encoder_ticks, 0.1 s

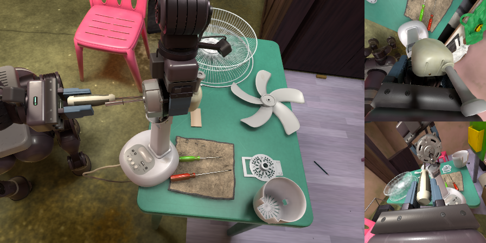R joints 80 5 -88 87 -39 -26 126, 459 349 1021, 24 97 -5, 94 -25 -23, 25. L joints 66 102 -73 104 103 -59 94, 531 516 1053, 19 -10 -98, 96 -20 21, 74. Torso joints 246. Camera 788 368 1447, -42 30 -86, 43 90 10
2962,2110,1047,3038,1607,1756,3487,25,2800,3212,1212,3236,3222,1374,3118,74,246

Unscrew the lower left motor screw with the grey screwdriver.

2957,2113,1050,3040,1602,1764,3485,0,2799,3211,1216,3228,3261,1370,3100,65,247
